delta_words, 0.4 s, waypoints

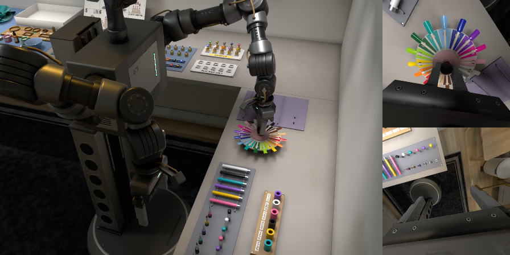R -119 738 612, 0 100 0, -34 0 -94, 110. L 241 945 1139, 0 100 0, -19 0 98, 27. Base. Camera 1023, -2 63 77, 100 3 0

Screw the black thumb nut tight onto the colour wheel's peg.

R right 0 tipaway 0 L left 1 up 1 tipaway 0 open 15 B500500500
